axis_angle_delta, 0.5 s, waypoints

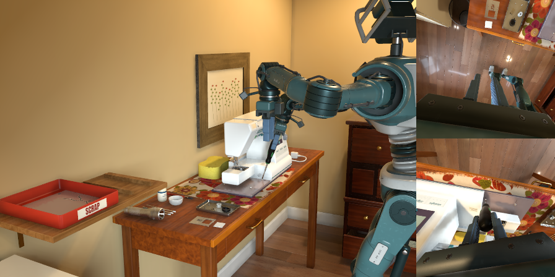R 519 -145 951, 30 -3 -95, -37 92 -15, 25. L 359 328 1095, 1 0 -100, 1 -100 0, 24. Base. Camera -138 1598 1382, 48 -85 -21, -87 -49 -2

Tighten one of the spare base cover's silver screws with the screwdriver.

right position: 0.1 -0.1 0.1; rotation: -0.29 0.03 0.96 61.9; gripper: 0.0
left position: 0.0 0.0 0.0; gripper: 2.6
base: 0.0 0.0 0.0
